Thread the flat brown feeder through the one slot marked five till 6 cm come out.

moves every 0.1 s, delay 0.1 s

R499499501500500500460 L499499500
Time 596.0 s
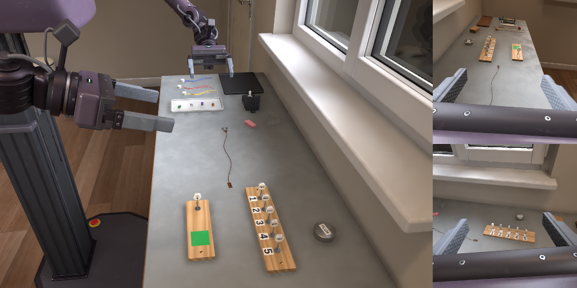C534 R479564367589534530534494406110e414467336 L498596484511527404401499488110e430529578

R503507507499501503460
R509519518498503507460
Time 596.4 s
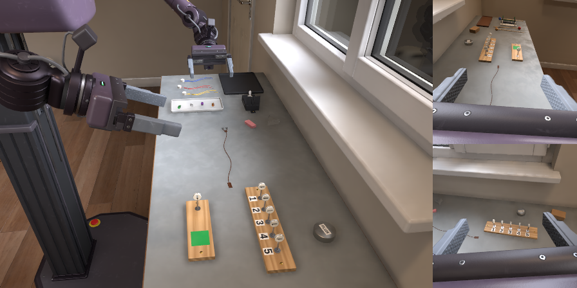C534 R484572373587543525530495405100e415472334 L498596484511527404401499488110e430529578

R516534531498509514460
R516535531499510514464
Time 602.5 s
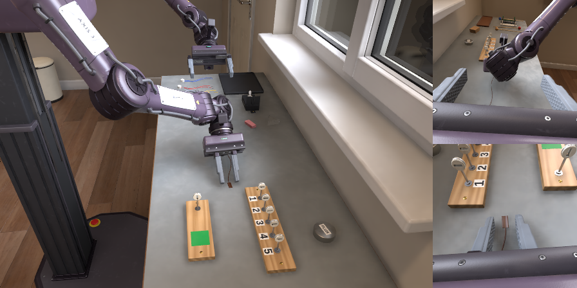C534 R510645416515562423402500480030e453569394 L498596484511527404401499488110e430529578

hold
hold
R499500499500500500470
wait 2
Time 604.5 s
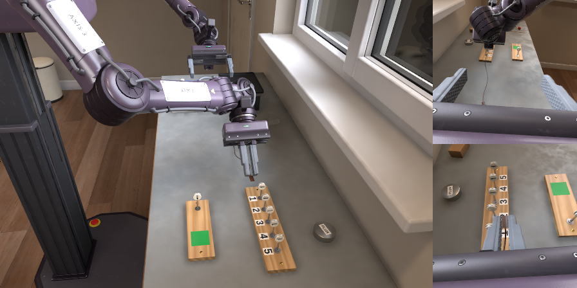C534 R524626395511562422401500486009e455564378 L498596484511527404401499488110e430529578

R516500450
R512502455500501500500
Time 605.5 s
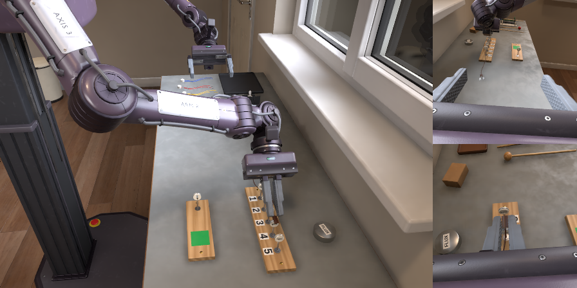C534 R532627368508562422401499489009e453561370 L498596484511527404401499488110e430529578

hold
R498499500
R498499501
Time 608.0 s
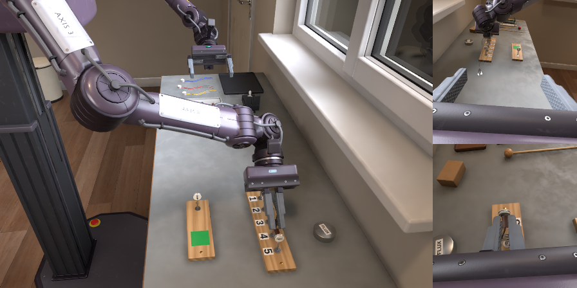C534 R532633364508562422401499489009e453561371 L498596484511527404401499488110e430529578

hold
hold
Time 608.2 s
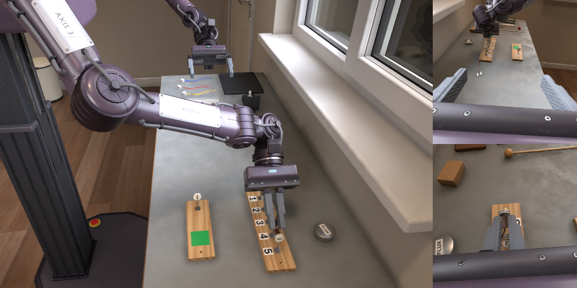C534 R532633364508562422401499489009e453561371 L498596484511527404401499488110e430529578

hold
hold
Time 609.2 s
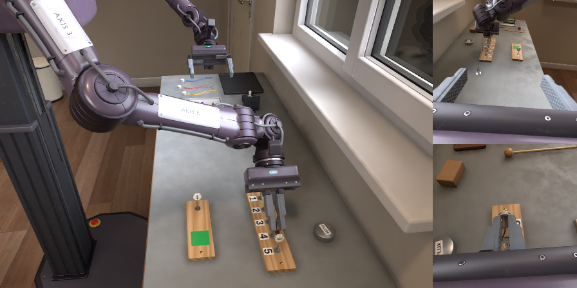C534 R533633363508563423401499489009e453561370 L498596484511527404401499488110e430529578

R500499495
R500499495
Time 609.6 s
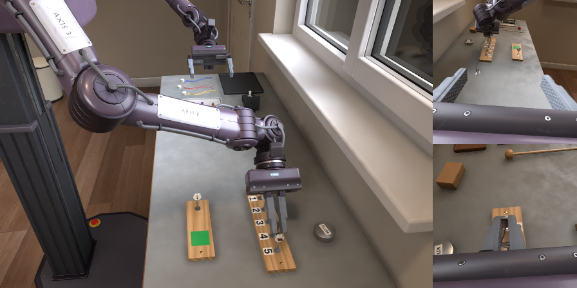C534 R533633361508563423401499489009e453561369 L498596484511527404401499488110e430529578

hold
hold
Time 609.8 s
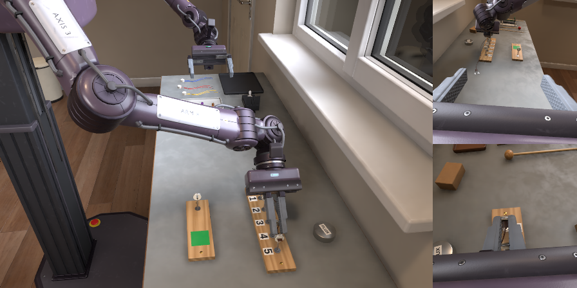C534 R533633361508563423401499489009e453561369 L498596484511527404401499488110e430529578

hold
hold
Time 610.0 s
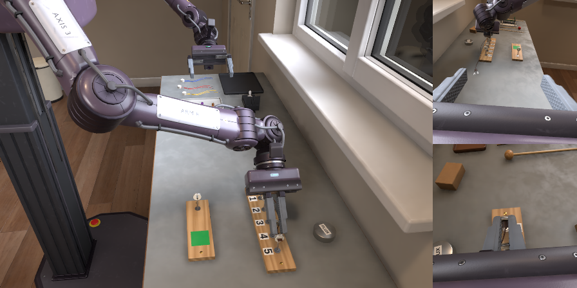C534 R533633361508563423401499489009e453561369 L498596484511527404401499488110e430529578

R499499498
hold
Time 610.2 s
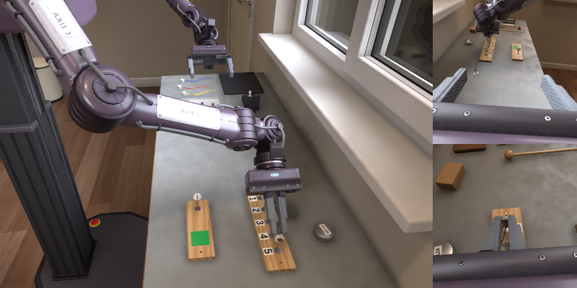C534 R533633361508563423401499489009e453561369 L498596484511527404401499488110e430529578

hold
hold
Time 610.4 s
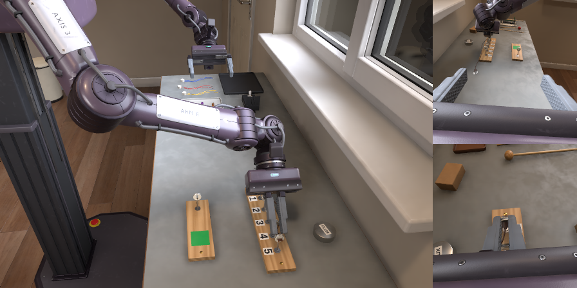C534 R533633361508563423401500489009e453561369 L498596484511527404401499488110e430529578

hold
R499500499500500500533
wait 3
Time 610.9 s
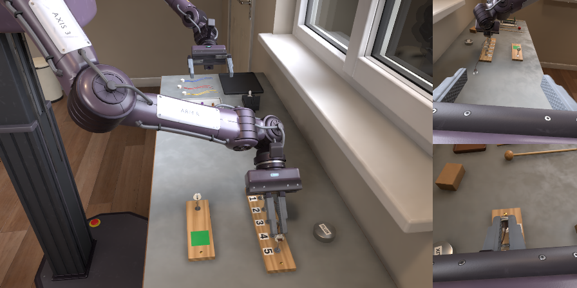C534 R533633361508563423401499489009e453561369 L498596484511527404401499488110e430529578

hold
hold
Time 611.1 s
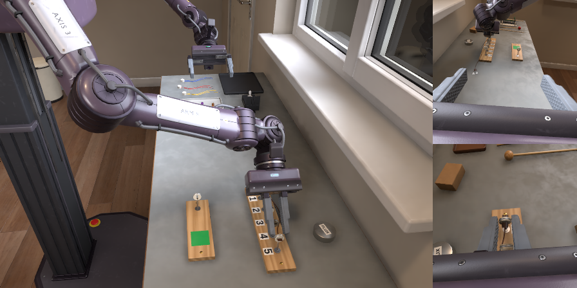C534 R533633361508563423401499489033e453561369 L498596484511527404401499488110e430529578

hold
R499499500
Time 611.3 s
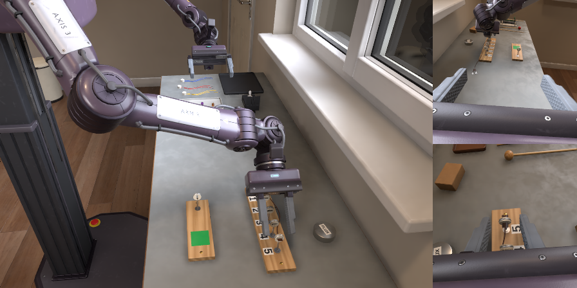C534 R533633361508563423401499489042e453561369 L498596484511527404401499489110e430529578

R499500499504500500500
R499501498510500501500
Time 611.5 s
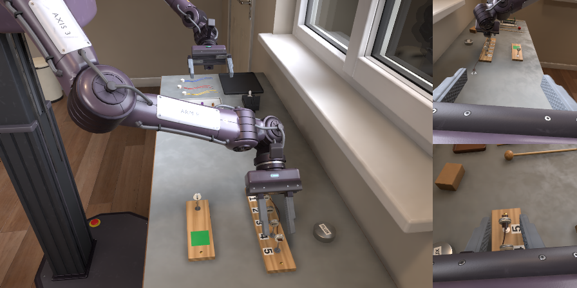C534 R533633361508563423401499489042e452561369 L498596484511527404401499488110e430529578

R499501497515500502500
R499502497518500502500
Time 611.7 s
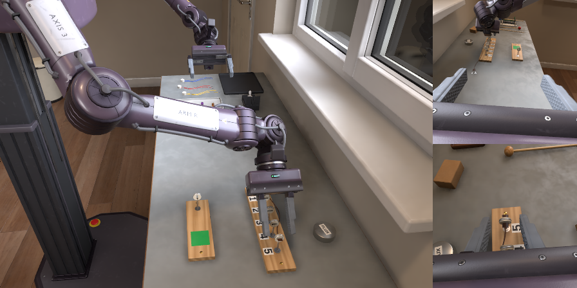C534 R533633360507570429401500489042e448563368 L498596484511527404401499488110e430529578

R499502497518500502500
R499502497518500502500
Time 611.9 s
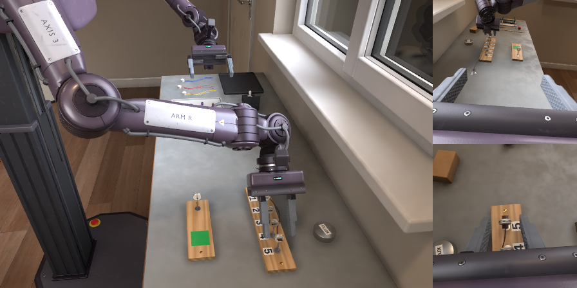C534 R533634359506580440401499489042e445566369 L498596484511527404401499488110e430529578

R500501497518500502500
R500502497518500502500
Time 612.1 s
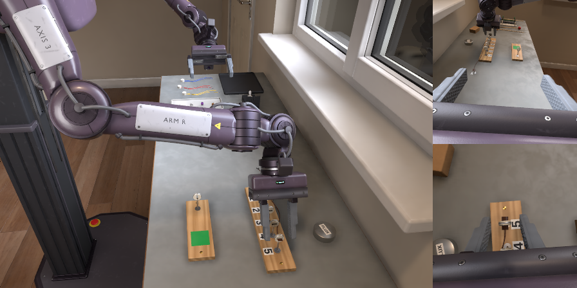C534 R533634359505587452401500489042e442568372 L498596484511527404401499488110e430529578

R500502497518500502500
R498502496518500502500
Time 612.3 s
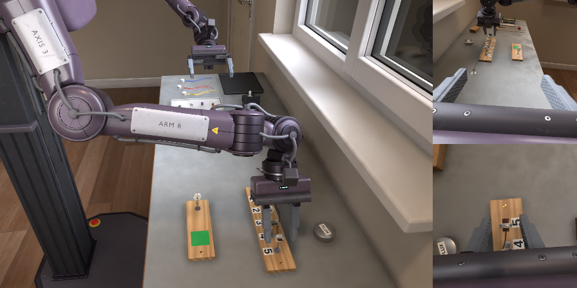C534 R533635358504593464401500489042e442570376 L498596484511527404401499488110e430529578

R499501496518500501500
R499501497517500502500e513499517
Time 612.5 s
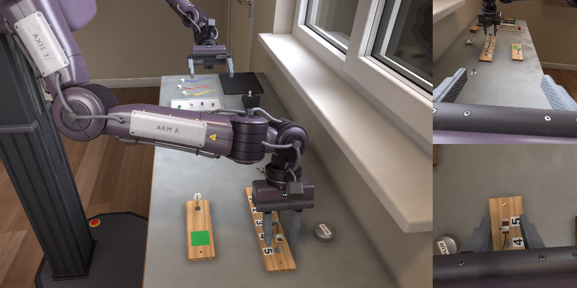C534 R533635357502597478401500489042e444571380 L498596484511527404401499488110e430529578

R500500498515500502500
R499501499512500501500
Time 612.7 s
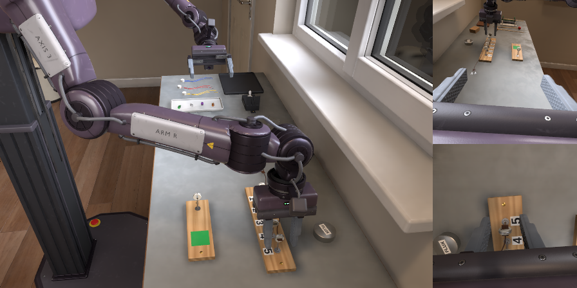C534 R533636357501600491401500489042e447570383 L498596484511527404401499488110e430529578

R499500499507500500500
R499499499503500500500
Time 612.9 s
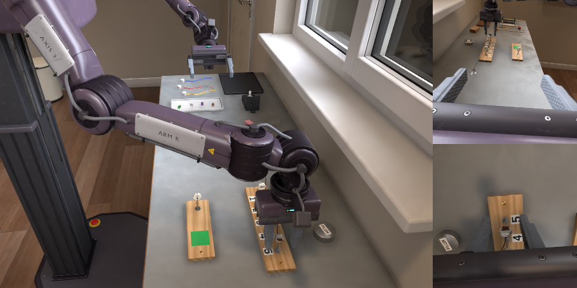C534 R533636356501600499401501489042e448570384 L498596484511527404401499488110e430529578

hold
hold
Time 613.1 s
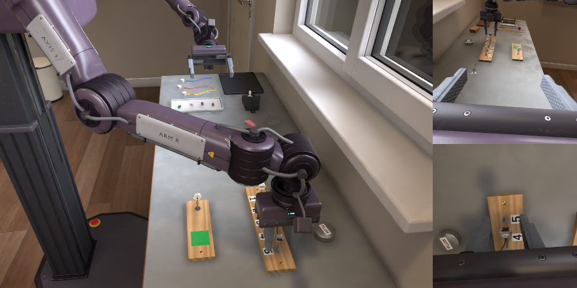C534 R533636356501600500401501489042e449570384 L498596484511527404401499488110e430529578

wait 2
R499499500500500500460
R499499500500500500460
R499499501500500500460
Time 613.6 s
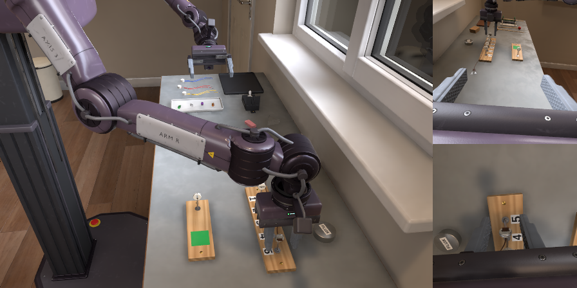C534 R533636356501600500401501489042e449569384 L498596484511527404401499488110e430529578

hold
R499499500500500500471
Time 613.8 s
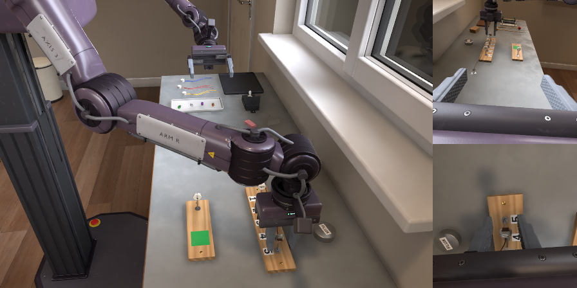C534 R533636356500600500401500489021e449570384 L498596484511527404401499488110e430529578

R499499500
hold
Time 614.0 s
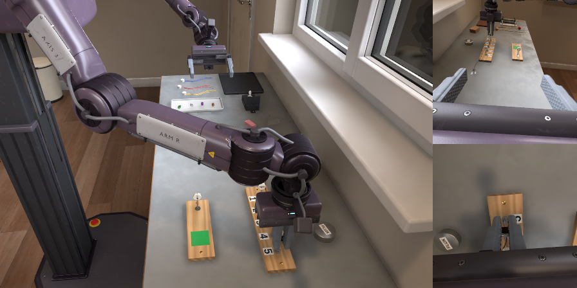C534 R533636356500600500401500489009e449569384 L498596484511527404401499488110e430529578

hold
hold
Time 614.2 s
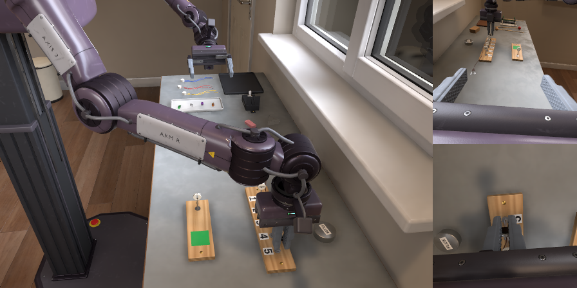C534 R533636356500600500401500489009e449569384 L498596484511527404401499488110e430529578

hold
hold
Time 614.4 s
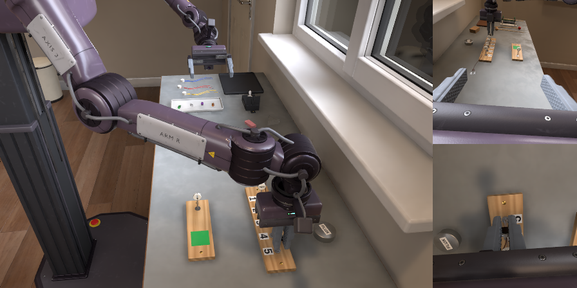C534 R533636356500600500401500489009e449569384 L498596484511527404401499488110e430529578

hold
hold
hold
R499499501
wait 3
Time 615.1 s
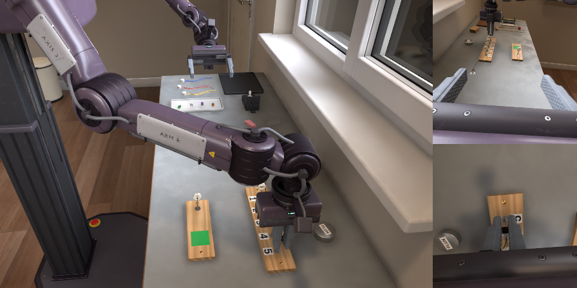C534 R534636357500600500401500489009e449569384 L498596484511527404401499488110e430529578

R499498498
R499498495
